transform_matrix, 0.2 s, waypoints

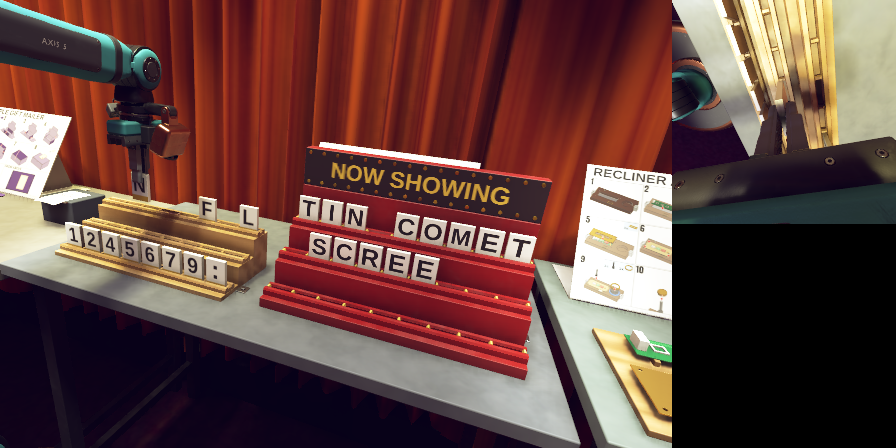R 506 -57 191, 0 1 -100, 98 -20 0, 7. Camera -261 -570 400, 94 9 -32, 12 -99 9
matrix: 0.204 0.979 0.003 0.506 0.979 -0.204 0.011 -0.057 0.011 0.001 -1.000 0.191; gripper: 0.007

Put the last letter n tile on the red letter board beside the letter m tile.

matrix: 0.205 0.979 0.002 0.494 0.979 -0.205 0.001 -0.123 0.001 0.001 -1.000 0.199; gripper: 0.000
